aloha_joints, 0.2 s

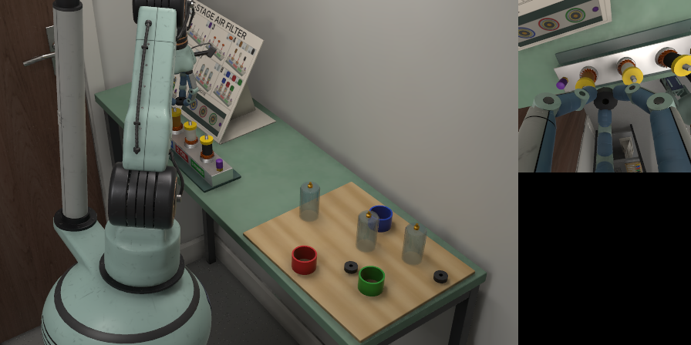R joints -56 32 86 -7 59 -167, 302 457 1007, -1 -1 -100, -69 -73 1, 23, tips 0 -19 146, 18 10 146, -16 10 146. Torso joints 283. Base. Camera -465 -1045 1991, 45 67 -59, 83 -56 -1
[-0.981, 0.556, 1.499, -0.129, 1.033, -2.912, 0.16, 0.000, -0.019, 0.146, 0.018, 0.010, 0.146, -0.016, 0.010, 0.146, 0.283, 0.000, 0.000, 0.000]

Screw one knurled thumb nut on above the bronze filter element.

[-1.009, 0.614, 1.399, -0.130, 1.069, -2.926, 0.06, 0.000, -0.007, 0.141, 0.001, 0.001, 0.138, -0.001, 0.003, 0.138, 0.283, 0.000, 0.000, 0.000]
